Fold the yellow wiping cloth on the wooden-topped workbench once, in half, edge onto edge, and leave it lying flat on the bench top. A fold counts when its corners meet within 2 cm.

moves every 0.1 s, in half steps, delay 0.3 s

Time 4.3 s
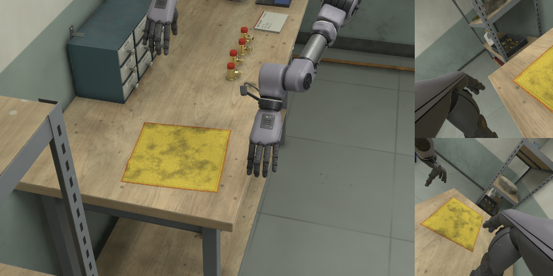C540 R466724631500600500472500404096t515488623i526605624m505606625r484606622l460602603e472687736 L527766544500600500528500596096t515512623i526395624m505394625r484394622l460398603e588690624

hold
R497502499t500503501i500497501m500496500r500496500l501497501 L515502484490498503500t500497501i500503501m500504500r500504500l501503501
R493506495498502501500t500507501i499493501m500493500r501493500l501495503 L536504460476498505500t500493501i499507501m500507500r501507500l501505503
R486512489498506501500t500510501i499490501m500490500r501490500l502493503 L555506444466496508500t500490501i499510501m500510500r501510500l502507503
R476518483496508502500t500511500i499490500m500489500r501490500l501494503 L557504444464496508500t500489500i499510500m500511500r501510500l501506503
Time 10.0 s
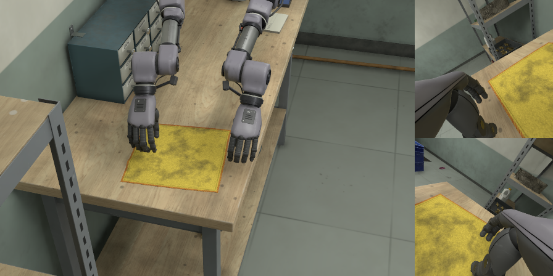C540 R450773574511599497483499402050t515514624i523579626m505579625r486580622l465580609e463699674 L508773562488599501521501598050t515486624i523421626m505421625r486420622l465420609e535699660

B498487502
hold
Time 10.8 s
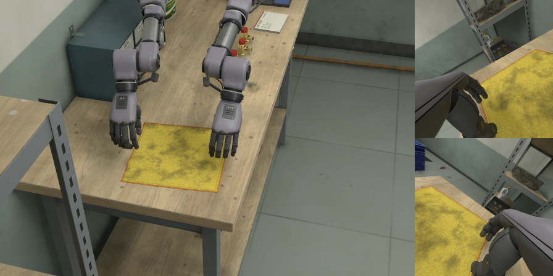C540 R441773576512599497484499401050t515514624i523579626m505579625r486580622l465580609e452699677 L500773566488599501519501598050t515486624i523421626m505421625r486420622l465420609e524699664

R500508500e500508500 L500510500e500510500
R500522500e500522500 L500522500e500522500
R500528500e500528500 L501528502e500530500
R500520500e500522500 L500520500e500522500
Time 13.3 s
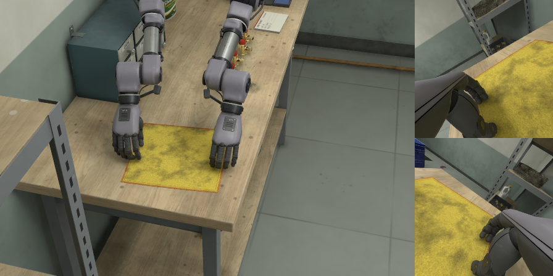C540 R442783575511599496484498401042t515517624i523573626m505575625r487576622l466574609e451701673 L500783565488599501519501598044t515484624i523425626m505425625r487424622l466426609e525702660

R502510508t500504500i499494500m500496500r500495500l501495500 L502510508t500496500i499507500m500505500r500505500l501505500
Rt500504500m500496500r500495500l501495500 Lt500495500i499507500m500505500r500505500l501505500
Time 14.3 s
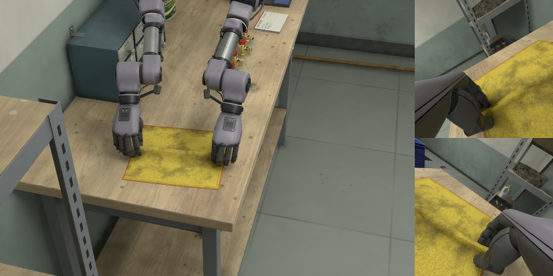C540 R442783575511599496484498401017t515528625i521558626m505562625r488561622l469560609e451701673 L500783565488599501519501598017t515473625i521444625m505438625r488440622l469440609e525702660

R502510508t500506500i499494499m500496500r501494500l501495500 Lt500493499i500505498m500505500r500505500l501505500
Rt500506500i499494499m500496501r501494500l501495500 Lt500494500i500504499m500505500r500506500l501505500
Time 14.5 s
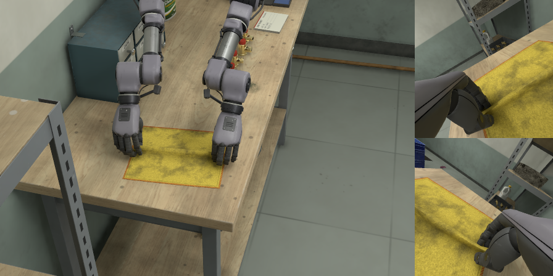C540 R442783575511599496484498401010t515532625i521554626m505559625r488557622l470557609e451701673 L500783565488599501519501598010t515469625i521448626m505441625r488443622l470443609e525702660

Rt500506500m500496501r501494500l501495500 Lt500495500m500504501r501506500l501505500
Rt500507500m500496501r500495500l501496500 Lm500504500r501506500l501504500
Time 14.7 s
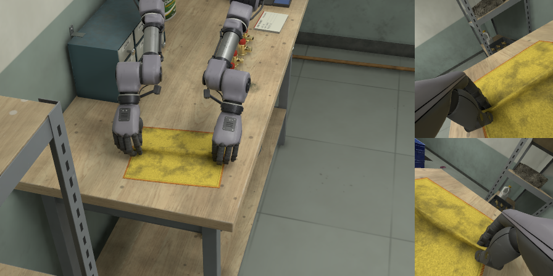C540 R442783575511599496484498401003t515535625i521551626m505556625r489554622l471554609e451701673 L500783565488599501519501598004t515465624i521451625m505443625r489446622l470446609e525702660

Rt500503499i500498499m500496500 Lt500499499m500505500
R502510508m500495500 Lm500505500
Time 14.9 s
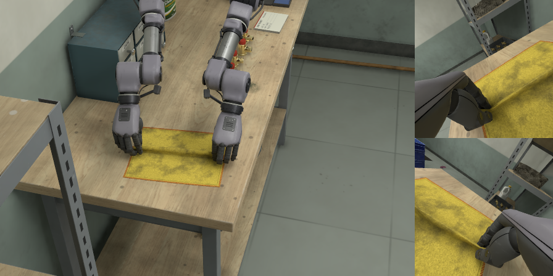C540 R442783575511599497484498401001t515536625i521550626m505553625r489550622l471551609e451701673 L500783565488599501519501598002t515465625i521450626m505446625r489449622l471449609e525702660

Rt500509498i500497499m500499500 Lm500505500
Rt501516496i500495498m500499499 Lt500492498m500499500
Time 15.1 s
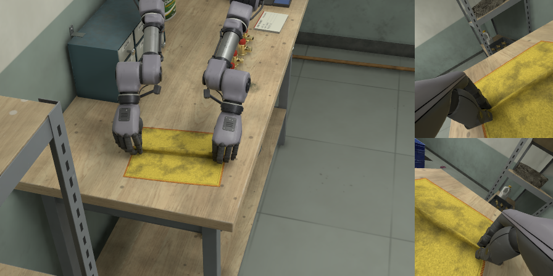C540 R442782575511599497484498401000t515536626i521550626m505551625r489547622l472549609e451701673 L500783565488599501519501598000t515465625i521450626m505448625r489453622l472451609e525702660

Rt502523493i499492497m500499498 L502510508t501485496i500506498m500500499
R502508508t502525491i499489496m500497498 Lt502479493i499509496m500502498
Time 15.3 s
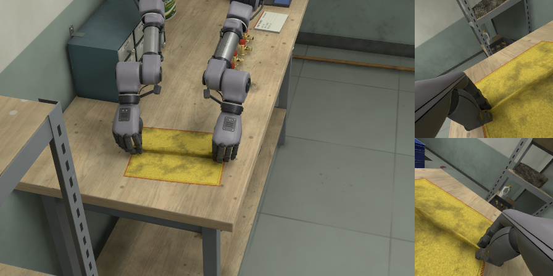C540 R442783575511599497484498401000t515535626i521549625m505549625r489547622l472548609e451701673 L500783565488599501519501598000t515466625i521451625m505451625r489453622l472451609e525702660

Rm500496498 Lt502479493i499510496
hold
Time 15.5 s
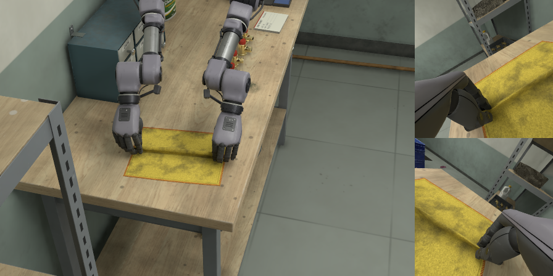C540 R442783575512599497484499401000t515537626i521550625m505550625r489547622l472548609e451701673 L500783565488599501519501598000t515465625i521451625m505450625r489453622l472451609e525702660

hold
R500500504 L502500504500500500500
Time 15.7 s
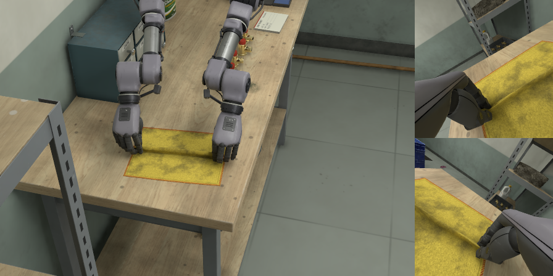C540 R442783576512599497484499401000t514538626i521551626m505550625r489547622l472548609e451701673 L500783565488599501519501598000t515463625i521449626m505450625r489453622l472451609e525702660

R500488500497500499500 L501490502498500501500
R498468486494500501500 L498468487495500503500i499512495
R494448470492500502500 L494446470492500502500t501486495i499509496m500502499
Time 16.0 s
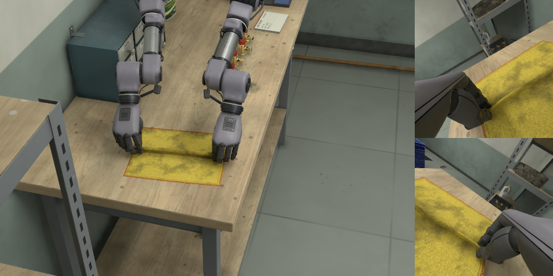C540 R442782576512599497484499401000t514538625i521551626m505551625r489547622l472548609e451702674 L500783565488599501519501598000t515463625i521449626m505450625r489453622l472451609e525702660

R489432450490500503500 L489432450489500501500t501491497i499507497m500501499
R488426437487500502500 L488426437487500502500
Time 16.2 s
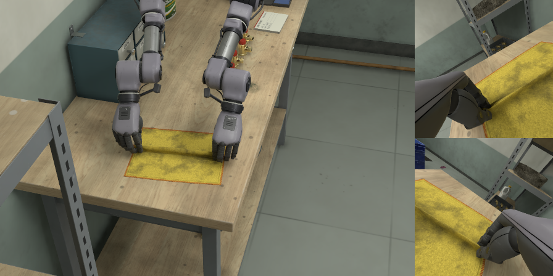C540 R442780575512599495484497401000t514539625i521551626m505551625r489547622l472548609e452702675 L500780565487599500519503598000t515462625i521449626m505450625r489453622l472451609e525703661

R486424425487500502500 L486426425488500503500
R484426417489500501500 L487426418490500503500
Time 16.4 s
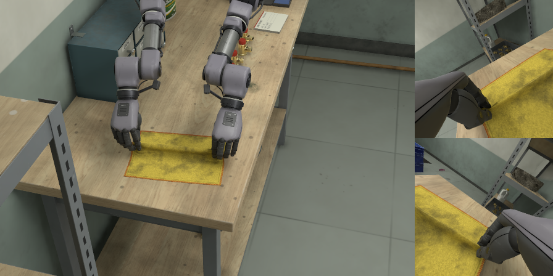C540 R441773570511599492484494401000t514539625i521551626m505551625r489547622l472548609e452701673 L499773560487599496519506598000t515462624i521448626m505450625r489453622l472451609e524702660

R483430415490502503500 L484430417490500503500m500502500
R484438421490502503500 L485438418489500501500
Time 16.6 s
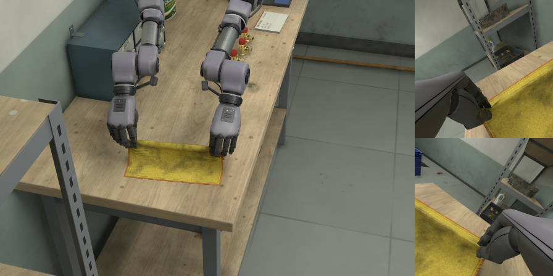C540 R440766563510599487484489402000t514539625i521551626m505551625r489547622l472548609e451698669 L498766552486599492519511598000t515462624i521448626m505450625r489453622l472451609e524698656

R489456441492500502500 L490456438492500502500
R493474461 L495472462
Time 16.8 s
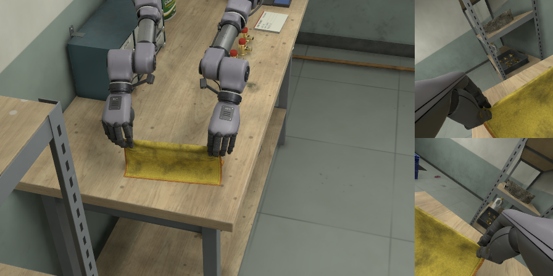C540 R438758554510598484484486402000t514539625i521551626m505551625r489547622l472548609e449692662 L496758543485598488519514597000t515462624i521448626m505450625r489453622l472451609e523693648

R497490484 L498490486498500501500
R497496495 L497496495
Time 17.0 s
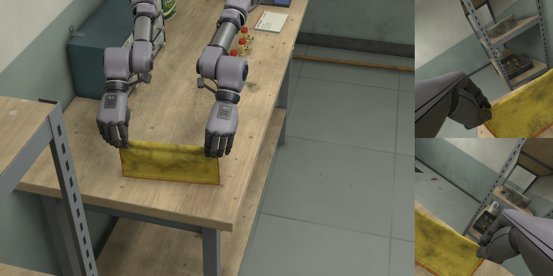C540 R437753546509598481484483403000t514539625i521551626m505551625r489547622l472548609e447686655 L495753536485598485519518597000t515462624i521448626m505450625r489453622l472451609e523686642

R498500501498500501500
hold
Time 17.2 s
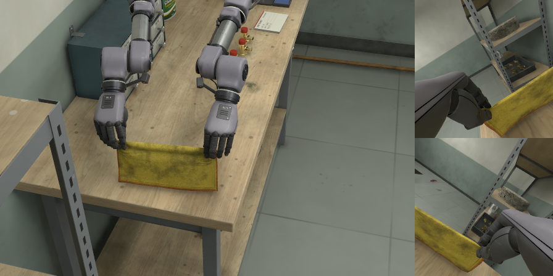C540 R436752545509598481484482403000t514539625i521551626m505551625r489547622l472548609e447684654 L495752534485598485519518597000t515462624i521448626m505450625r489453622l472451609e522684640

hold
hold
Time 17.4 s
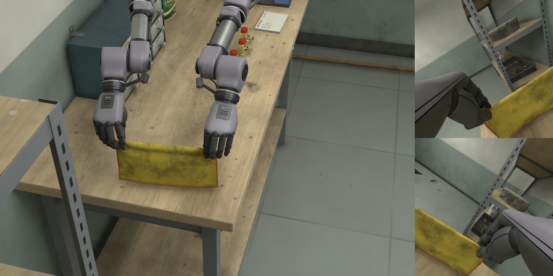C540 R436751544509598481484482403000t514539625i521551626m505551625r489547622l472548609e446682652 L494752534485598485519518596000t515462624i521448626m505450625r489453622l472451609e522683639

hold
hold
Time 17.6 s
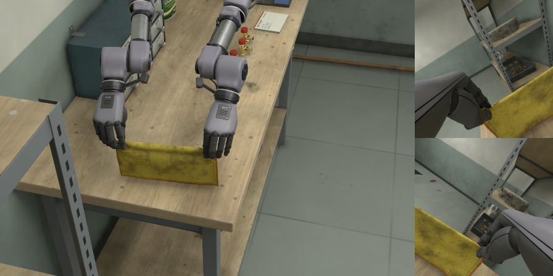C540 R436751544509598480484481403000t514539625i521551626m505551625r489547622l472548609e446683653 L494752534485598485519518596000t515462624i521448626m505450625r489453622l472451609e522683639

hold
hold
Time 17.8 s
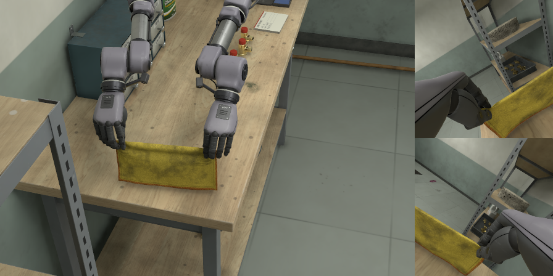C540 R436751544508598480484481403000t514539625i521551626m505551625r489547622l472548609e446683653 L494752534485598484519518596000t515462624i521448626m505450625r489453622l472451609e522683639

hold
R502504508 L502504508
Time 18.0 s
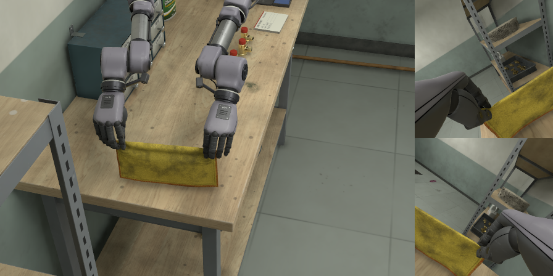C540 R436751544509598480484481403000t514539625i521551626m505551625r489547622l472548609e446683653 L494752534485598484519518596000t515462624i521448626m505450625r489453622l472451609e522683639

R505508520 L505508520
R508520540 L508520540
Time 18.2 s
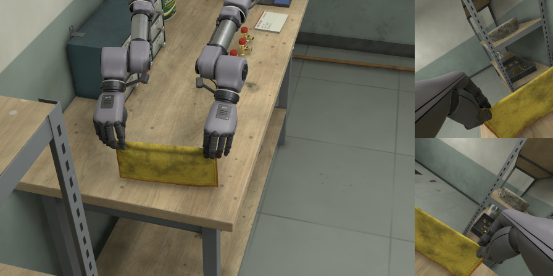C540 R436751544509598480484481403000t514539625i521551626m505551625r489547622l472548609e446683653 L494752534485598484519518596000t515462624i521448626m505450625r489453622l472451609e522683639

R510532553 L510530553
R512542561 L512542561
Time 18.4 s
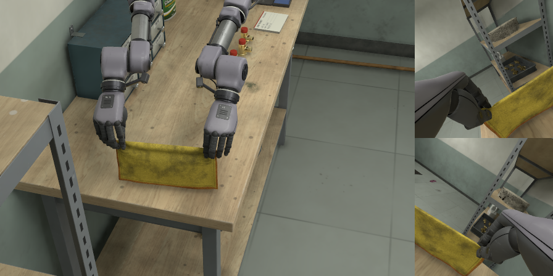C540 R436752546508598480484481403000t514539625i521551626m505551625r489547622l472548609e447686655 L495752535485598484519518596000t515462624i521448626m505450625r489453622l472451609e523686642

R512548563 L511548564
R513552565 L511552564
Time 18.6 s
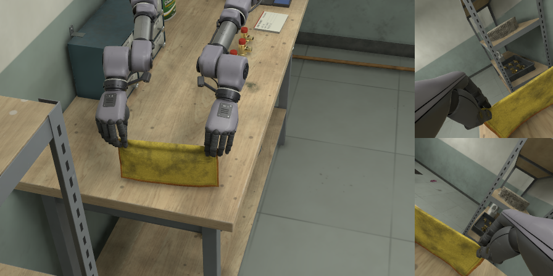C540 R437755551508598480484481403000t514539625i521551626m505551625r489547622l472548609e449692661 L496755541485598484519518596000t515462624i521448626m505450625r489453622l472451609e523692648

R511556564500498500500 L511556564
R511560564499494494500 L512560563501506506500
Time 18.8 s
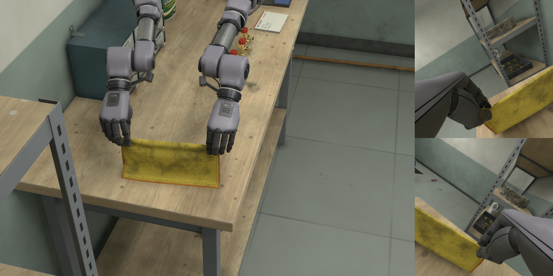C540 R438758556508598480484481403000t514539625i521551626m505551625r489547622l472548609e450695664 L497758545485598485519518596000t515462624i521448626m505450625r489453622l472451609e523695651

R508564563498490487500 L514564562502510513500
R507560556498490486500 L515560555502510513500t501490497
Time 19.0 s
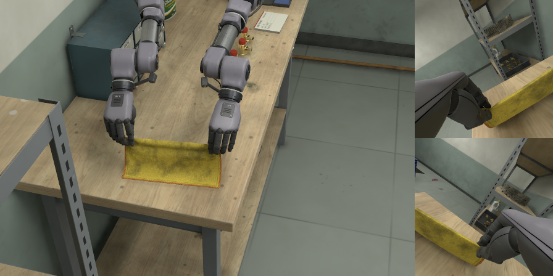C540 R440765564509598480484481403000t514539625i521551626m505551625r489547622l472548609e453701674 L498765554485598484519518596000t515462624i521448626m505450625r489453622l472451609e524702661

R506550546497492490500 L511550546502508508500t501491498
R505536533 L508536531503506505500
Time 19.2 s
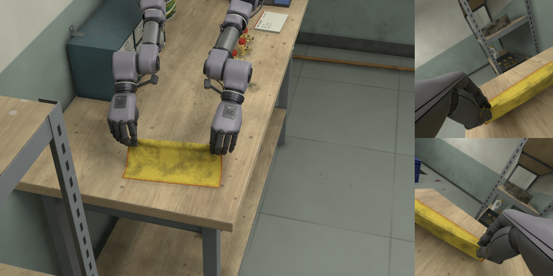C540 R441772571513597480487482403000t514539625i521551626m505551625r489547622l472548609e452705679 L499772560480597486522519596000t515462624i521448626m505450625r489453622l472451609e526705666

R503522521501498497500 L505522520
R502510508501498497500 L502510508
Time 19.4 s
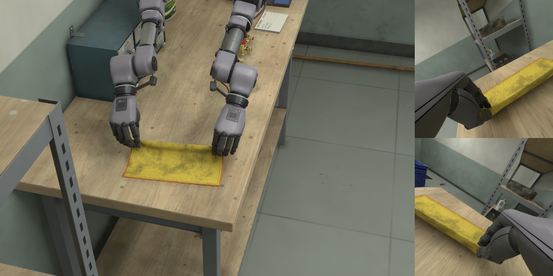C540 R442777576518596479489481402000t514539625i521551626m505551625r489547622l472548609e451707683 L500777565477596487524519595000t515462624i521448626m505450625r489453622l472451609e529707669

hold
hold
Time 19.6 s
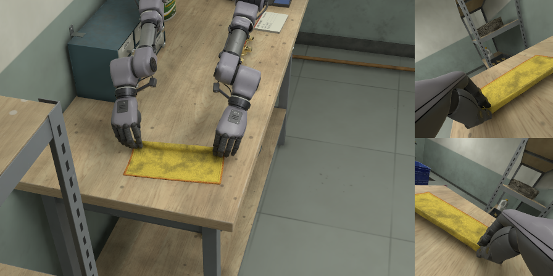C540 R443780578519596479490481402000t514539625i521551626m505551625r489547622l472548609e451708685 L501780568475596488525519595000t515462625i521448626m505450626r489453622l472451609e530708670

hold
hold
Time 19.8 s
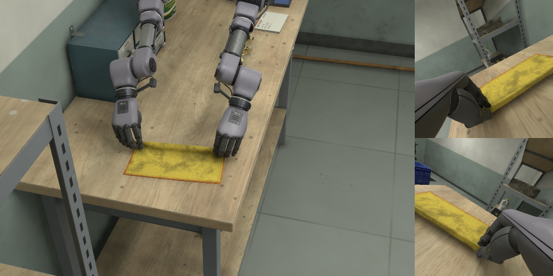C540 R442780579519596480490481402000t514539625i521551626m505551625r489547622l472548609e451708685 L501780568475596488525519595000t515461625i521448626m505450626r489453622l472451609e530708671

hold
R501498502t503517494i499492497m500499499r500504500l499503501 L501498502499500503500t500495498i500505499m500499500r500496500l499497501
R501496506499500498500t501499498i501509501m500513501r498518502l496517503 L503496505499502503500t500509500i501490501m500485501r498482502l497485502
R502498508499498498500t501477500i503528502m500525502r497536502l494529502 L503498507t500525500i502474501m500472501r497464502l493469501
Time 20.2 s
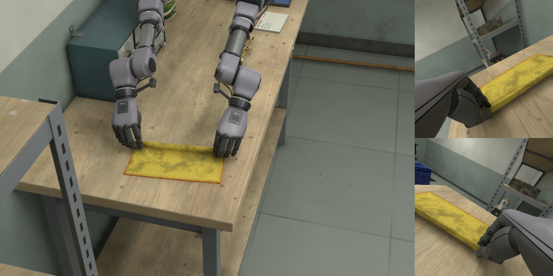C540 R442780579519596480490481402000t514539625i521551626m505551625r489547622l472548609e451708685 L501780568475596488525518595000t515461625i521448626m505450626r489453622l472451609e530708670

R500498509499498498500t502472500i503532500m500527501r497533499l494530499 L502496508501502502500t500530500i503471500m500470500r497467499l493468499
R501496506499498498500t500472500 L501496506i502481499m500481499
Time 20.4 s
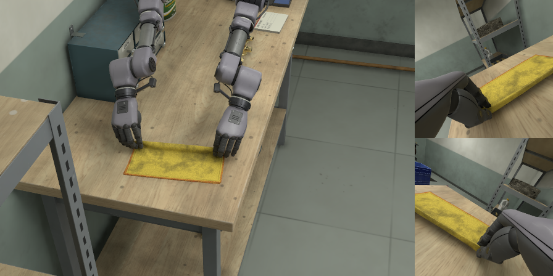C540 R443780579520596480490481402000t514540625i521552626m505553625r489552623l471554611e451708685 L501780568474596488525519595001t515462624i521447626m505446626r489448622l471447610e530709671

R501494506i501512498m500513499l498509498 L503496505501502502500i501488498m500490498r499492498
R500488504499498498500l499505499 L502490504m500496499l499497499
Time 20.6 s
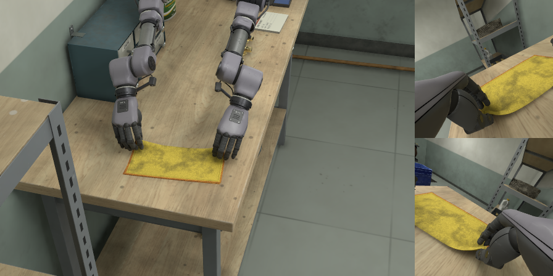C540 R443780580520596479491481402036t515523625i523574628m505573627r486578624l466575612e451709686 L501780569474596488526519595041t515482625i523426627m505425627r487422624l466424611e530709672

R501480502 L501478502501502502500t500501500
R500462500500496496500 L500460500500504504500i500499500
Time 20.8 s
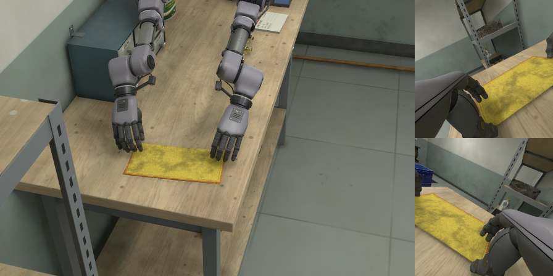C540 R443779580521596479491481402054t515512625i524583626m505579626r486584622l465582610e451709687 L501779570473596488526519595057t515490625i523420626m505418626r486416622l464416610e531709673

R500446500499496494500 L502446499501504506500
R497434499499494494500 L502436499502504508500
